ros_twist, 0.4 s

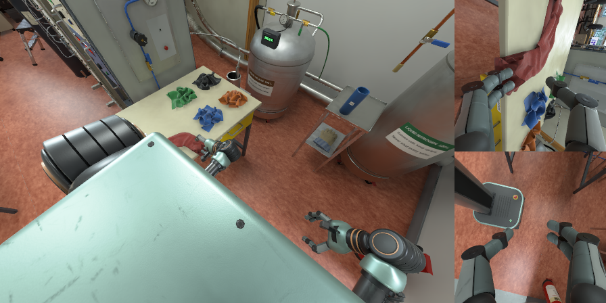R 321 -156 892, -4 42 -90, 96 25 7, 55, tips 0 -36 145, 12 35 147, -12 36 147. L 343 423 843, -2 80 -60, -1 60 80, 52, tips 0 34 145, 12 -36 147, -12 -34 147. Base. Head 40 60. Camera 102 43 1517, 38 32 -87, 64 -77 0

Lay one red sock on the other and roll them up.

right_twist: {linear: {x: 0.001, y: -0.001, z: 0.000}, angular: {x: 0.00, y: 0.00, z: 0.00}}
right_gripper: {position: 0.055}
right_thumb: {thumb_x: 0.000, thumb_y: 0.000, thumb_z: 0.000}
right_index: {index_x: 0.000, index_y: 0.000, index_z: 0.000}
right_middle: {middle_x: 0.000, middle_y: 0.000, middle_z: 0.000}
left_twist: {linear: {x: 0.020, y: -0.053, z: -0.079}, angular: {x: 0.35, y: 0.04, z: 0.30}}
left_gripper: {position: 0.051}
left_thumb: {thumb_x: 0.000, thumb_y: 0.000, thumb_z: 0.000}
left_index: {index_x: 0.000, index_y: 0.000, index_z: 0.000}
left_middle: {middle_x: 0.000, middle_y: 0.000, middle_z: 0.000}
cmd_vel: {linear: {x: 0.000, y: 0.000}, angular: {z: 0.000}}
head: {pan: 0.00, tilt: 0.00}
